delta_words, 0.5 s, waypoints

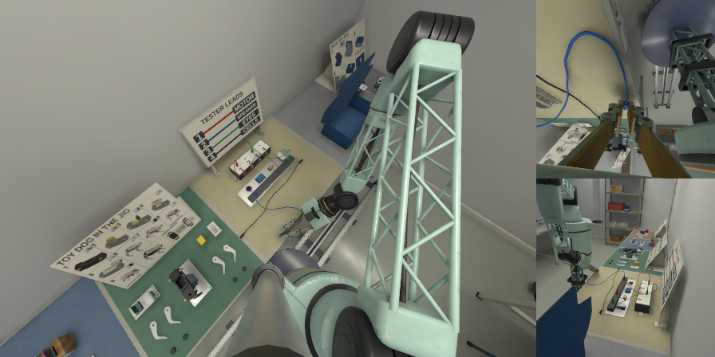R 82 899 108, -65 68 -33, 46 0 -89, 12. Base. Head 42 66. Camera 940, 0 91 40, 100 0 0

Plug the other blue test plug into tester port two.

R left 5 up 117 away 111 tipaway 28 ccw 14 tipleft 1 close 12 B500500500 E499499
